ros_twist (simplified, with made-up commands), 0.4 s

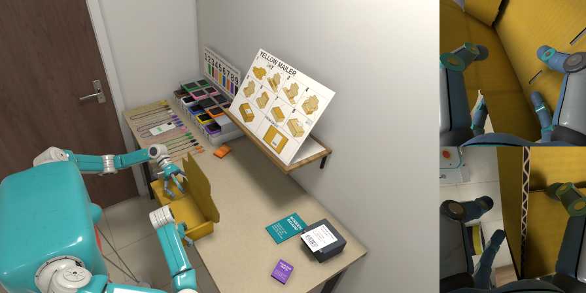R 392 -136 869, 23 5 -97, 69 -71 13, 61, tips 0 -38 123, 57 0 122, 0 36 123, -23 0 124. L 492 88 900, 16 -87 -47, -96 -2 -29, 76, tips 0 45 123, 45 0 123, 0 -44 123, -45 0 123. Base. Camera 242 -761 1900, 35 67 -65, 89 -46 0

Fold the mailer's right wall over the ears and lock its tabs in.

right_twist: {linear: {x: -0.009, y: -0.009, z: 0.002}, angular: {x: -0.07, y: 0.09, z: 0.00}}
right_gripper: {position: 0.062}
right_thumb: {thumb_x: 0.000, thumb_y: 0.000, thumb_z: 0.000}
right_index: {index_x: 0.007, index_y: 0.000, index_z: 0.001}
right_middle: {middle_x: 0.000, middle_y: 0.000, middle_z: 0.000}
right_ring: {ring_x: 0.016, ring_y: 0.000, ring_z: 0.000}
left_twist: {linear: {x: 0.000, y: 0.000, z: 0.000}, angular: {x: 0.00, y: 0.00, z: 0.00}}
left_gripper: {position: 0.061}
left_thumb: {thumb_x: 0.000, thumb_y: 0.000, thumb_z: 0.000}
left_index: {index_x: 0.000, index_y: 0.000, index_z: 0.000}
left_middle: {middle_x: 0.000, middle_y: -0.002, middle_z: 0.002}
left_ring: {ring_x: 0.000, ring_y: 0.000, ring_z: 0.000}
cmd_vel: {linear: {x: 0.000, y: 0.000}, angular: {z: 0.000}}
